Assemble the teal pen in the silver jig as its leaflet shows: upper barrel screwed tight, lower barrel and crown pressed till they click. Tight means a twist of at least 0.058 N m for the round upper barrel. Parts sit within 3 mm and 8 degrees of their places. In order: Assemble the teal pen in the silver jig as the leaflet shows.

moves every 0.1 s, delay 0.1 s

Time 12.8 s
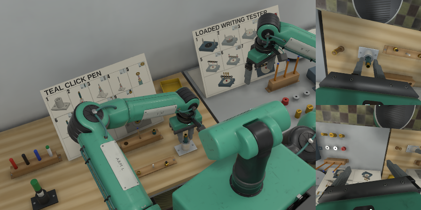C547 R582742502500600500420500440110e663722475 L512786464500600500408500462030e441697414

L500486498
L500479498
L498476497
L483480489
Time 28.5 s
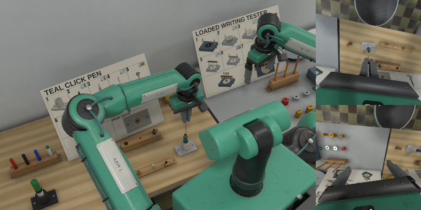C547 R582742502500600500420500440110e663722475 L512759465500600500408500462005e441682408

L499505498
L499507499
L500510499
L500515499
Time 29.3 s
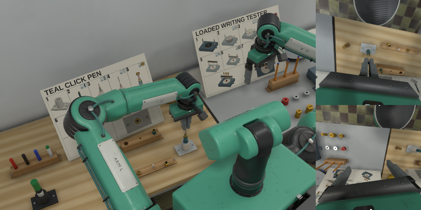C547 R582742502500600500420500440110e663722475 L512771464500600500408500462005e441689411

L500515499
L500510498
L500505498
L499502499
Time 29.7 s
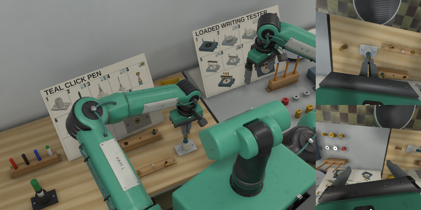C547 R582742502500600500420500440110e663722475 L512778464500600500408500462005e442691412

hold
L500499499500500500517
hold
hold
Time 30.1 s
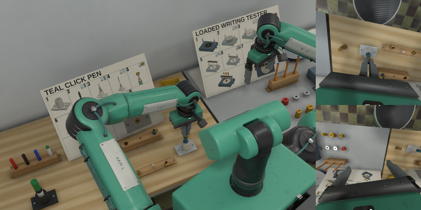C547 R582742502500600500420500440110e663722475 L512778465500600500408500462022e442691413

hold
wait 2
L500493498501500500506
L499486498
L497478497500500500500
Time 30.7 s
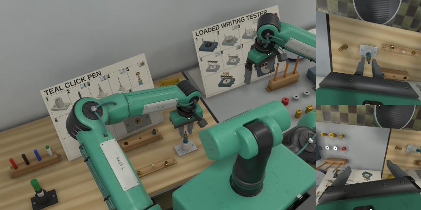C547 R582742502500600500420500440110e663722475 L512776464500600501408500462028e441689412

L493476494
L478485485
L463497476
L454508472e464500471
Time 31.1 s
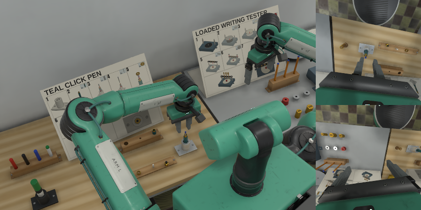C547 R582742502500600500420500440110e663722475 L506769460499600501408500462028e433686404

L455515472e467503471
L458519473e468508472
L459522473e469512472
L461524475e472513474
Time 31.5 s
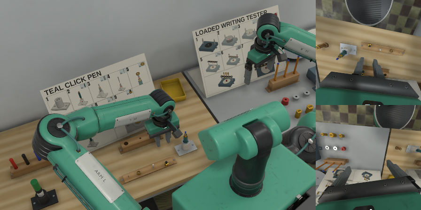C547 R582742502500600500420500440110e663722475 L487776449500600501408500462028e418689391

L463525477e476514476
L468525480e481513480
L475524483
L482522488499500500500
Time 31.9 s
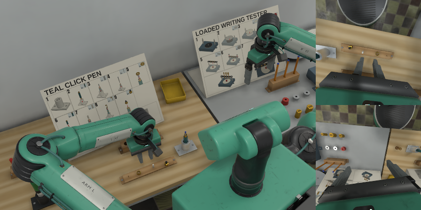C547 R582742502500600500420500440110e663722475 L472787440500600501408500462028e409694382

L487520491
L493515495
L496511497
L498506498
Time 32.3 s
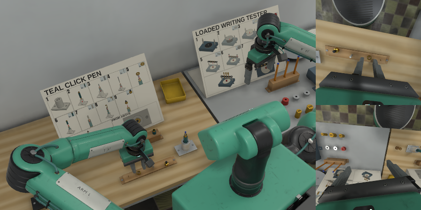C547 R582742502500600500420500440110e663722475 L467795437500600500408500462028e407699380

L500503498
L500501499
hold
hold
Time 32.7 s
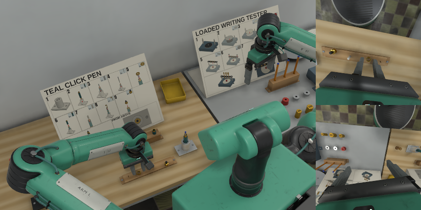C547 R582742502500600500420500440110e663722475 L467797437500600500408500462028e406699380

hold
L500503499
L500507499
L499507498
L499505498
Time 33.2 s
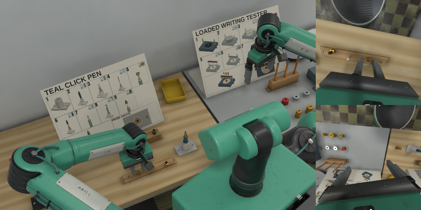C547 R582742502500600500420500440110e663722475 L467798438500600500408500462028e406700381

hold
hold
L500499499501500500472
hold
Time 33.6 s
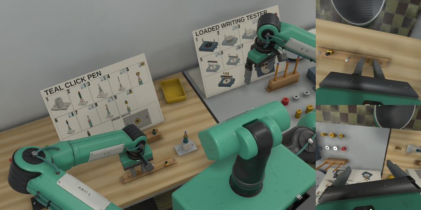C547 R582742502500600500420500440110e663722475 L467800437500600500408500462028e406701381

L500499499500500500500
hold
hold
hold
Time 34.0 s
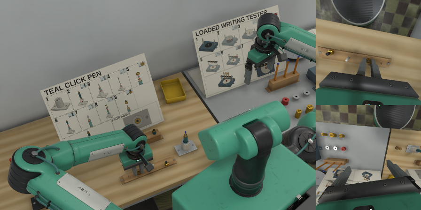C547 R582742502500600500420500440110e663722475 L467800437500600500408500462015e406701381

L500494499
L501487499
L505480501
L510476505e507486504
L519472511e513483512
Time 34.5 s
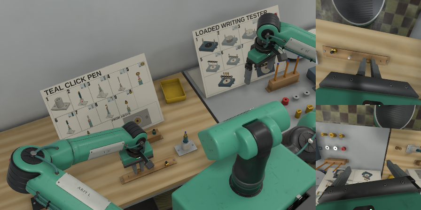C547 R582742502500600500420500440110e663722475 L468794438500600500408500462015e408697381

L528469516e518483519
L534470518e522486524
L536473520e525488526
L537476522e527491528
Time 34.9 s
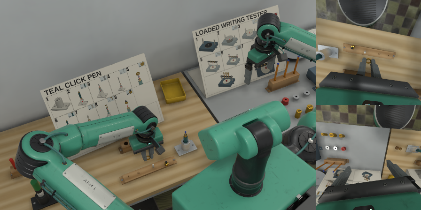C547 R582742502500600500420500440110e663722475 L481781445500600500408500462015e417690390

L538479522e529493528
L538482521e529495527
L537485521e530497526
L535488520e529498524
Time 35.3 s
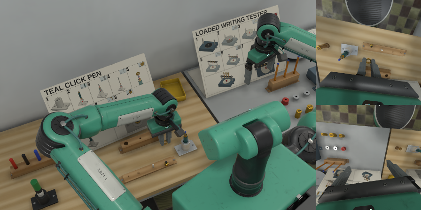C547 R582742502500600500420500440110e663722475 L497773455500600500408500462015e430687402

L530492516
L524496513
L519500510
L512502507
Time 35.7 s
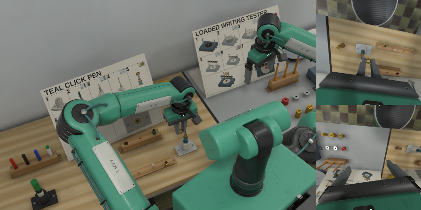C547 R582742502500600500420500440110e663722476 L509770463500600500408500462015e439688409

L508504504
L503504501
L501503499
hold
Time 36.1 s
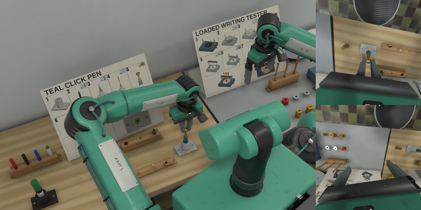C547 R582742502500600500420500440110e663722476 L512772465500600500408500462015e441689411

hold
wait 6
L499502499
L499505499
L499508499
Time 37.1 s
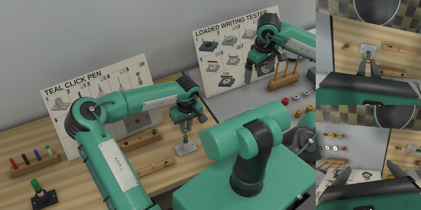C547 R582742502500600500420500440110e663722475 L512773464500600500408500462015e441689411

L500510499
L500510498
L500508498
L500505499
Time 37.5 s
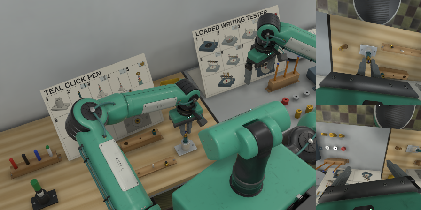C547 R582742502500600500420500440110e663722475 L512777465500600500408500462015e441691412

L500504499
L500503499
L500502498
hold
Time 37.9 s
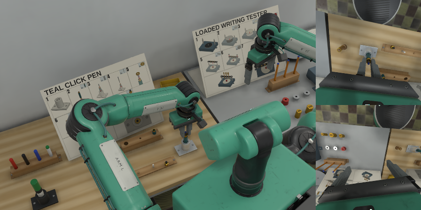C547 R582742502500600500420500440110e663722475 L512779465500600500408500462015e441693413

hold
hold
L500501499
L500502499
L500502499
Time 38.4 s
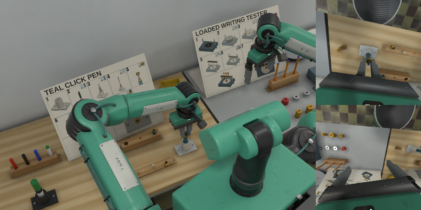C547 R582742502500600500420500440110e663722475 L512780465500600500408500462015e441693413

L500502499
hold
L500500499500500500513
hold
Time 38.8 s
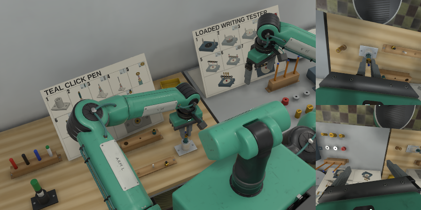C547 R582742502500600500420500440110e663722475 L512781465500600500408500462015e441694413

L500499498
hold
hold
hold
L500494499e503495500
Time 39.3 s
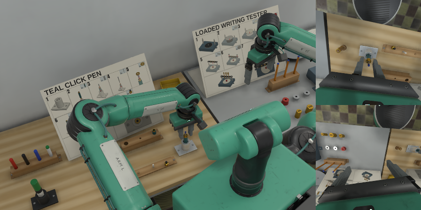C547 R582742502500600500420500440110e663722475 L512781465500600500408500462028e441694413

L500487499
L500481499
L497478500
L484480505
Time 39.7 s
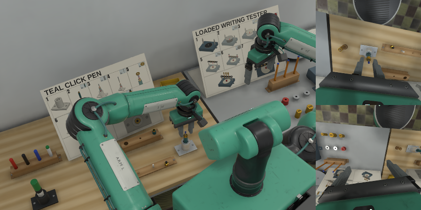C547 R582742502500600500420500440110e663722475 L512775465500600500408500462028e441690412

L470487512
L462496516
L461505517
L462511517e487512496
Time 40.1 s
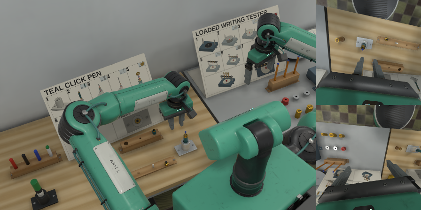C547 R582742502500600500420500440110e663722475 L502771470500600500408500462028e436690408

L465514515e490512498
L471516512
L476518509
L484518506
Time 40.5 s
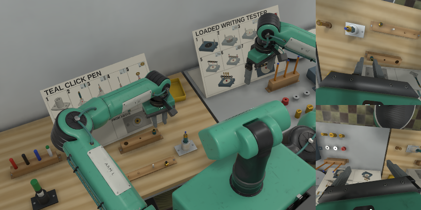C547 R582742502500600500420500440110e663722475 L486778477500600500408500462028e430697407

L490517503
L495512501
L498508500
L499505499
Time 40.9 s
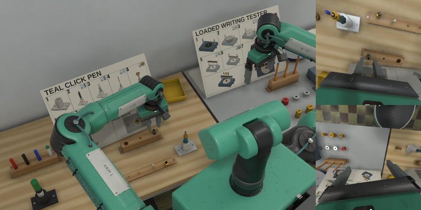C547 R582742502500600500420500440110e663722475 L482785479500600500408500462028e429701408

L500503499
hold
hold
hold
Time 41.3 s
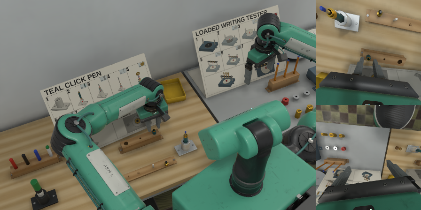C547 R582742502500600500420500440110e663722475 L482786479500600500408500462028e429702408

L500502498
L500506498
L500510499
L500512499
L500510499
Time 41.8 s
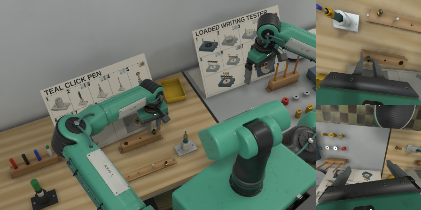C547 R582742502500600500420500440110e663722475 L482789479500600500408500462028e429703408

L500507499
L500504499
L500502498
hold
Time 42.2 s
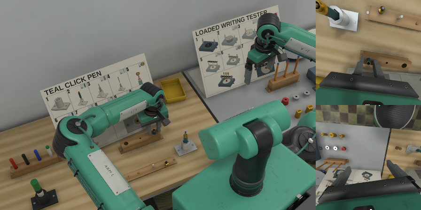C547 R582742502500600500420500440110e663722475 L482793479500600500408500462028e429706409

L500500499
L500500499500500500494
hold
L500499498500500500494
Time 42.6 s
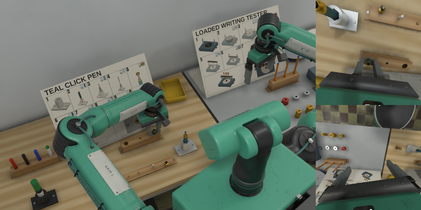C547 R582742502500600500420500440110e663722475 L482793479500600500408500462022e429706409

hold
L500499499500500500494
hold
hold
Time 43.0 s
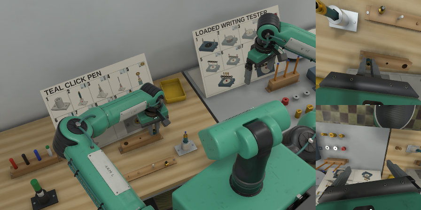C547 R582742502500600500420500440110e663722475 L482793479500600500408500462014e429706409

hold
L500493498501500500495
L500486498
L500479499500500500500e502488498
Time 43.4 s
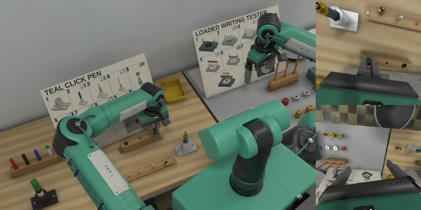C547 R582742502500600500420500440110e663722475 L482791479500600500408500462014e429704408

L501474498
L508467495
L516463491
L525464487
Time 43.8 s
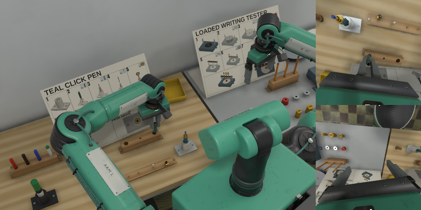C547 R582742502500600500420500440110e663722475 L485778478500600500408500462014e430696407

L532469483
L535473482e515481502
L535477482e516482503
L531483484e514487504
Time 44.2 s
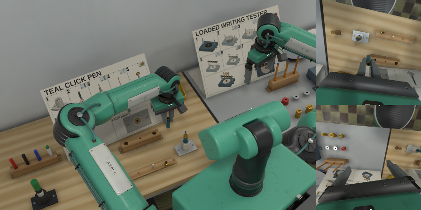C547 R582742502500600500420500440110e663722475 L500766471499600500408499462014e436688407

L528488485e512491504
L523494487e511495505
L520498489e510497505
L513502493
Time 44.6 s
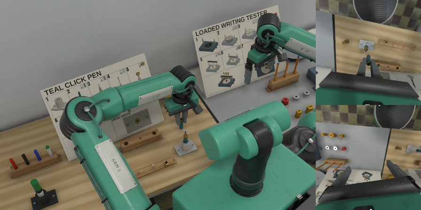C547 R582742502500600500420500440110e663722475 L510763465499600500408499462014e440684408

L507504496
L503504497
L501503498
L500501498
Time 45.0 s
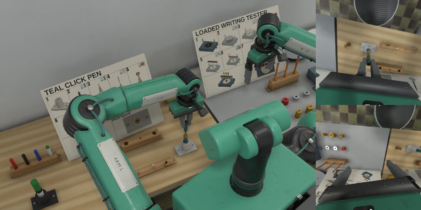C547 R582742502500600500420500440110e663722475 L512765465500600500408500462014e441685409

hold
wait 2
L499502499
L499505499500500499500
L499509499
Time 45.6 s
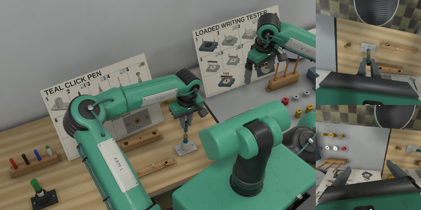C547 R582742502500600500420500440110e663722475 L512765464500600500408500462014e441685409

L499510499
L500509498
L500507498
L500506499
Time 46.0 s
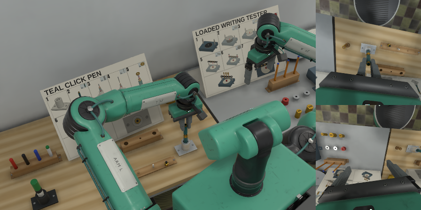C547 R582742502500600500420500440110e663722475 L512770464501600500408500462014e441688410

L500504499
L500503499
L500503498
hold
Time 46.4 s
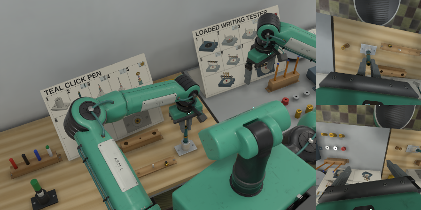C547 R582742502500600500420500440110e663722475 L512772465501600500408500462014e441689411

hold
hold
hold
L500502499500502501500
L500502499500512501500
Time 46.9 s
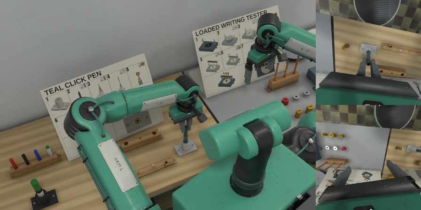C547 R582742502500600500420500440110e663722475 L512772464500600500408500462014e441689411

L500502499500525500500e499506502
L499502499500537500500
L499502498500545500500
L499502498500549500500
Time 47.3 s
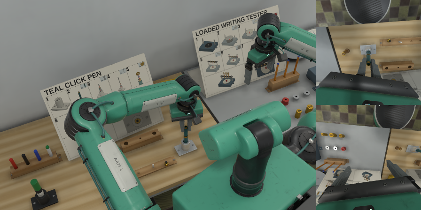C547 R582742502500600500420500440110e663722475 L512772465500600500400500503014e439692412

L499502499500548500500
L499502499500542501500e498511503
L499502499500533501500
L499502499500519501500
